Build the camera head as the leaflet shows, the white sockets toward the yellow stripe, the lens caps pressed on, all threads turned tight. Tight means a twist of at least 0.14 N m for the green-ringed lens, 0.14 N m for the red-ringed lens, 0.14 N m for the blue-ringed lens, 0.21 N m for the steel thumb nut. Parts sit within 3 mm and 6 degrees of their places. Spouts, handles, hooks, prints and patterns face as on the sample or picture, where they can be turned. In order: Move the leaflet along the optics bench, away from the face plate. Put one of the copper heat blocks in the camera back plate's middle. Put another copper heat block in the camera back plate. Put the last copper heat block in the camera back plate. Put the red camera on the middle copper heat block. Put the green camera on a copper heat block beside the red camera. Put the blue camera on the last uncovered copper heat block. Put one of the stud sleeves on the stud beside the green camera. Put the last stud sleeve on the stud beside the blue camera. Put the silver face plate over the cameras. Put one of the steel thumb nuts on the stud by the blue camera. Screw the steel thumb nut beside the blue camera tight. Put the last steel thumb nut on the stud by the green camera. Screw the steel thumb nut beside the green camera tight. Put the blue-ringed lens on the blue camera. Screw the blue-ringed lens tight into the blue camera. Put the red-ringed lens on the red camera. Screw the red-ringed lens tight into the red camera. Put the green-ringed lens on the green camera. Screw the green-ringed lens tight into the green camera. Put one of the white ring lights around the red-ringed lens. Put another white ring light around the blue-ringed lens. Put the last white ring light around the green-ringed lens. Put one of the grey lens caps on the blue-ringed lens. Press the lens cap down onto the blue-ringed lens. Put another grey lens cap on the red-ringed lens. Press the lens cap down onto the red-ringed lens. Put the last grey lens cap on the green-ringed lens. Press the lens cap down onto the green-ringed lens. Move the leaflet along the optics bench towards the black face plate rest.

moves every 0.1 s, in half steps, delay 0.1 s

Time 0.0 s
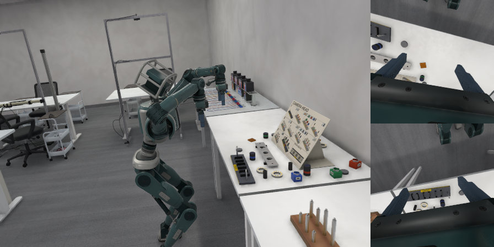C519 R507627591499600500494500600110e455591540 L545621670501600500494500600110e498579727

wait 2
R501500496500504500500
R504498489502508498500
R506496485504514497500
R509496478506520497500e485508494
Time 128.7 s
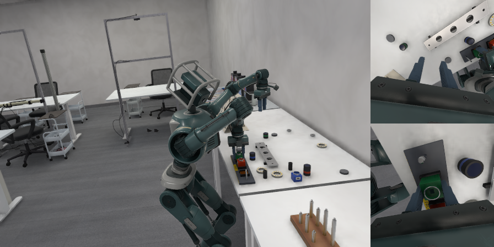C519 R555685593500600501600500499039e551590527 L603630636500600500427500432035e567605694

hold
R500500500500500500511
hold
hold
hold
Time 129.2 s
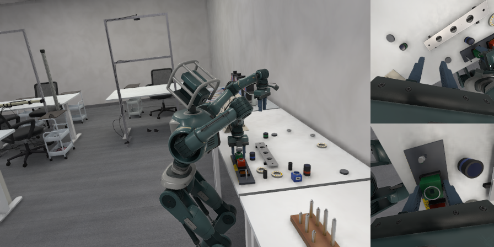C519 R555685593500600501600500499050e551590527 L603629636500600500427500432035e567605694

R500490500
R500464500
R511444490
R535446466500498500500
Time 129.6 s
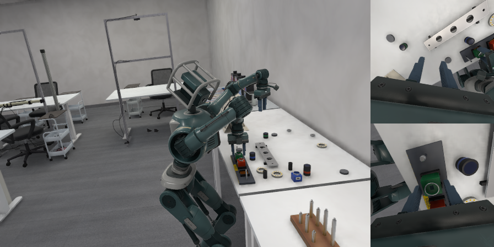C519 R555680592500600501600500499050e550589526 L603629636500600500427500432035e567605694

R557460444500498500506
R571476429
R577488424
R578492424e493518446
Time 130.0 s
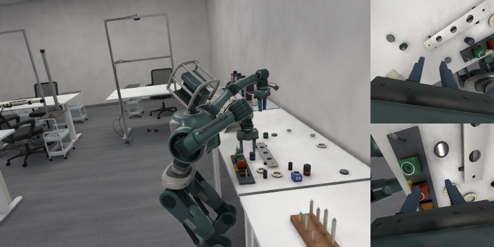C519 R568672580500600501600500500056e547589513 L603629636500600500427500432035e567605694

R578494424e494518454
R577496424498498500500e497520460
R577500424e499522468
R578502424e500524474
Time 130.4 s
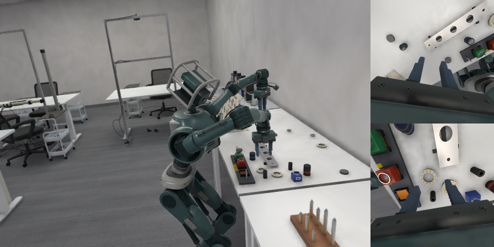C519 R588671561500600500600500501056e546595501 L603629636500600500427500432035e567605694

R578502424
R577506424
R575510427
R570514432500498498500
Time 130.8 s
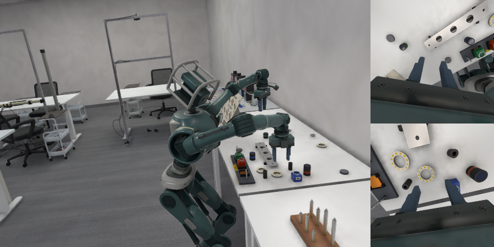C519 R603672546499600500600501501056e547600497 L603629636500600500427500432035e567605694

R557516444
R540518463
R523516480
R511512490
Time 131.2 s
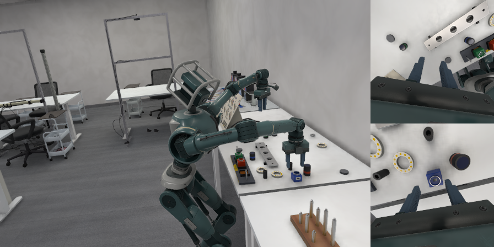C519 R614676536500600501600500502056e550607497 L603629636500600500427500432035e567605694

R504508497
R500504500
hold
R500500500
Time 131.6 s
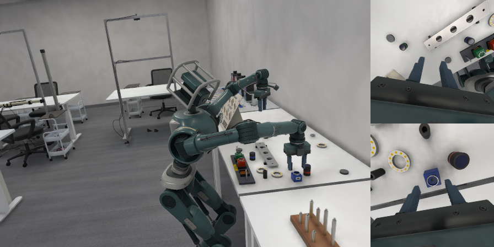C519 R615678535500600500600500502056e551608497 L603629636500600500427500432035e567605694

hold
R500500500500506500500
R500500500500520500500
R500500500500534500500e501488508
R500500500500548500500
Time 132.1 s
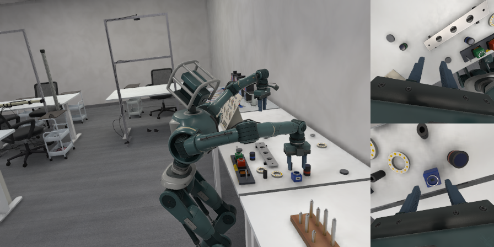C519 R615678535500600500600500495056e551608497 L603629636500600500427500432035e567605694

R500498502500558500500
R500500502500560500500
R502500500500560500500
R500500500500562500500
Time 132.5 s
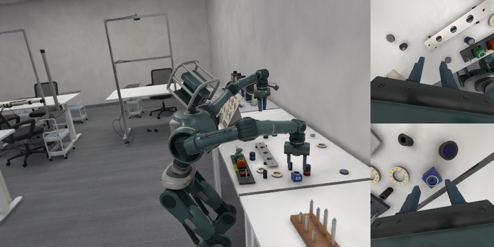C519 R615678535500600500589500455056e551606499 L603629636500600500427500432035e567605694

R500500502502562500500
R500502502502560500500
R502502500500560500500
R502500502500560500500e500486514
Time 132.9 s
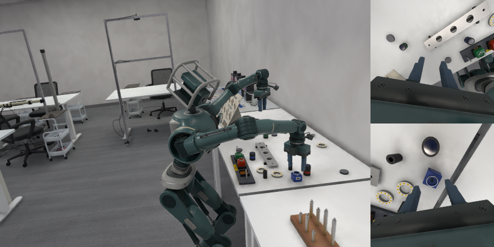C519 R615678535500600500559500420056e550604500 L603629636500600500427500432035e567605694

R500500502500558500500
R500500500500552500500
R500500500500540500500
R500500500500526500500
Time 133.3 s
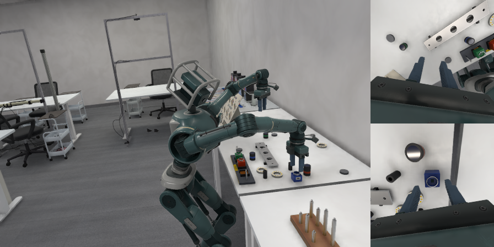C519 R616678535500600500520500402056e550602502 L603629636500600500427500432035e567605694

R500502500500516500500
R500502500500510500500
hold
R500500500500502500500
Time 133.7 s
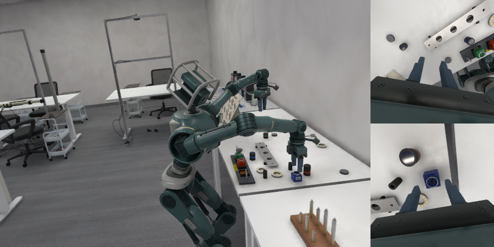C519 R616678535500600500504500400056e550601502 L603629636500600500427500432035e567605694

hold
hold
R500500500500484500500
R498500500500468500500
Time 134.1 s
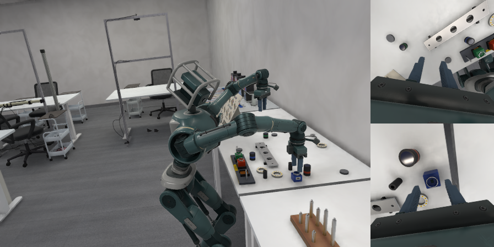C519 R616678535500600500503500400056e550601502 L603629636500600500427500432035e567605694

R498500500500454500500
R500500500500444500500
R500500500500440500500
R500500498500438500500
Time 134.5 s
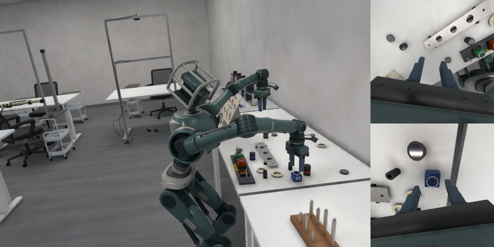C519 R615678535500600500541500409056e551604500 L603629636500600500427500432035e567605694

R500500500500438500500
R500500500498440500500e502504500
R500500500498440500500
R500500500500438500500
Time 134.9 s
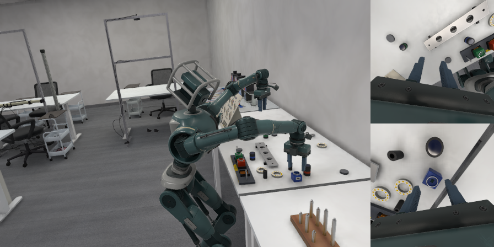C519 R615678535500600500575500433056e551605499 L603629636500600500427500432035e567605694

R500502498500438500500
R500500498500440500500
R500500500500446500500
R498500500500456500500
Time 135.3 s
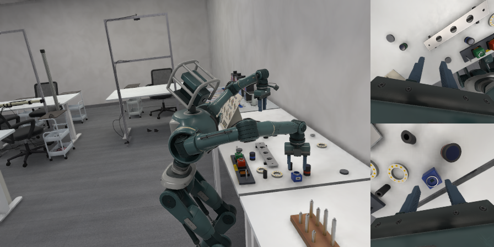C519 R615678535500600500598500480056e551608498 L603629636500600500427500432035e567605694

R498500500500468500500
R500500500500480500500
R500502500500490500500
R500500500500494500500
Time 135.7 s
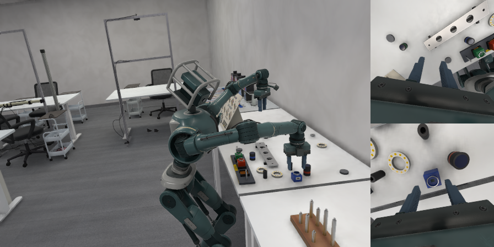C519 R615678535500600500600500501056e551609497 L603629636500600500427500432035e567605694

hold
hold
hold
R502520500
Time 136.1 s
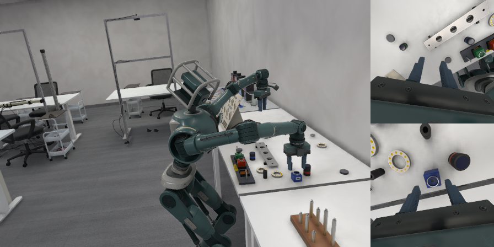C519 R615678535500600500600500503056e551609497 L603629636500600500427500432035e567605694

R502538500
R502546500e507514505
R500544500e509514507
R500534500
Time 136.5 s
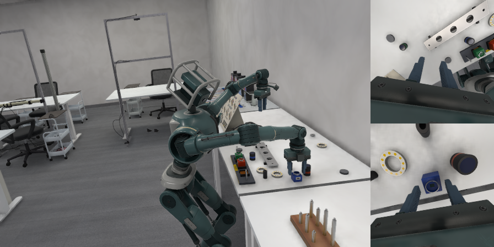C519 R615686535500600500600500503056e552611497 L603629636500600500427500432035e567605694

R500524500
R500514500
R500508500
hold
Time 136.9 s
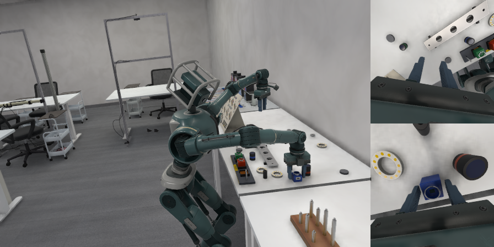C519 R615691535500600500600500503056e553614497 L603629636500600500427500432035e567605694

hold
R500500500498500500460
R500500500498500500460
R500500500500500500460
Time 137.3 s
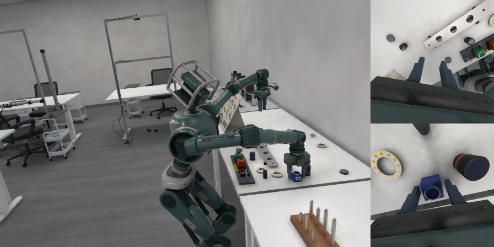C519 R615691535500600500600500503052e553614498 L603629636500600500427500432035e567605694

R500500500500500500460
R500500500500500500460
hold
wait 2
R498474502500510500500
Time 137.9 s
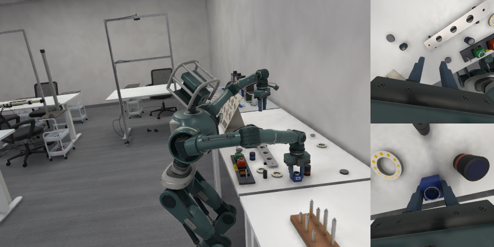C519 R615691535500600500600500503039e553614498 L603629636500600500427500432035e567605694

R490446504502522500500
R465432512502540500500
R441436520500556500500
R423450525500564500500
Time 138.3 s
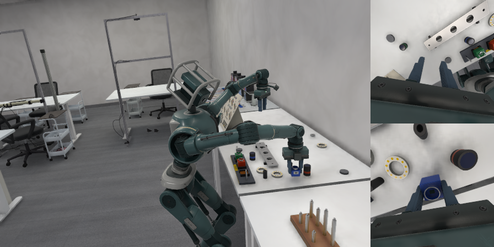C519 R612682536500600500599500486039e550608496 L603629636500600500427500432035e567605694

R411468527502564502500e458442481
R407484528502564502500
R406492530500566502500
R404498530500566502500
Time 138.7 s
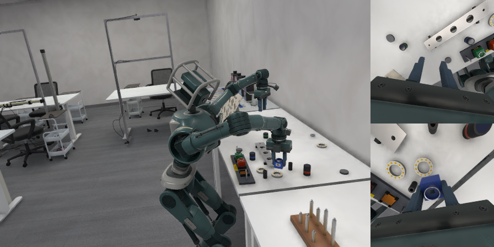C519 R591674542501600500577500436039e539592491 L603629636500600500427500432035e567605694

R406504530500564500500
R406508530502564500500e468452514
R408514530502564502500
R417518526502560502500
